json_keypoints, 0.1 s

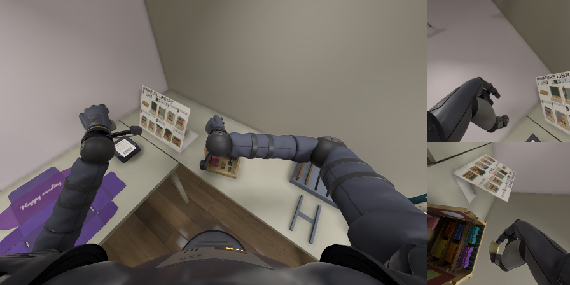R 542 -39 268, 54 -54 -64, 72 70 2, 9, tips 17 28 124, 16 61 126, 6 44 66, -10 41 59, -22 40 53. L 530 395 351, 62 35 -70, -61 -35 -71, 28, tips 14 -18 124, 15 -76 126, 6 -44 74, -10 -40 66, -21 -39 60. Base. Head 0 52. Camera 124 -1 723, 61 0 -79, 0 -100 0
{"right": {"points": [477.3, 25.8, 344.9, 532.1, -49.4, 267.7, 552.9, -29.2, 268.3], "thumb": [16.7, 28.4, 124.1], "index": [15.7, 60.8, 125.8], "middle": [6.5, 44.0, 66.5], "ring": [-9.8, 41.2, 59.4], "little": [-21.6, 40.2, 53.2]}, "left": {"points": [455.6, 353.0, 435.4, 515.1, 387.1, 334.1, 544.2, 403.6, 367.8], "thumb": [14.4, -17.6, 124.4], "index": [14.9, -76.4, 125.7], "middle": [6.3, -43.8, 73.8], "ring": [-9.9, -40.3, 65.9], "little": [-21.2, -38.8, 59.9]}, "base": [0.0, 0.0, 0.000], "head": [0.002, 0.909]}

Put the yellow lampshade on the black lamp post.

{"right": {"points": [478.0, 26.7, 344.6, 535.9, -45.5, 267.6, 550.2, -31.6, 268.0], "thumb": [17.4, 34.9, 122.5], "index": [16.2, 54.5, 123.6], "middle": [6.4, 44.0, 66.3], "ring": [-9.9, 40.9, 60.2], "little": [-21.3, 40.3, 53.1]}, "left": {"points": [455.8, 354.8, 434.1, 515.4, 388.8, 332.9, 544.4, 405.3, 366.5], "thumb": [14.5, -17.6, 124.4], "index": [15.3, -75.9, 125.7], "middle": [6.3, -44.0, 73.5], "ring": [-9.9, -40.4, 65.9], "little": [-20.9, -38.7, 59.9]}, "base": [-16.3, 0.4, -0.059]}
